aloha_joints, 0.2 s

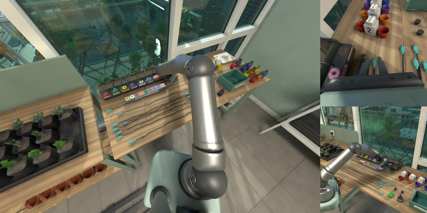R joints -14 53 21 81 -77 57 -65, 705 178 60, 54 -45 -71, -63 -78 1, 23. Torso joints 470. Base. Head 11 56. Camera 2 164 669, 55 11 -83, 20 -98 0
[-0.242, 0.917, 0.365, 1.416, -1.344, 0.996, -1.139, 0.21, 0.470, 0.000, 0.000, 0.000, 0.200, 0.977]

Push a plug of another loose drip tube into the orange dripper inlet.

[-0.250, 0.931, 0.348, 1.428, -1.375, 0.973, -1.108, 0.21, 0.470, 0.000, 0.000, 0.000, 0.203, 0.976]
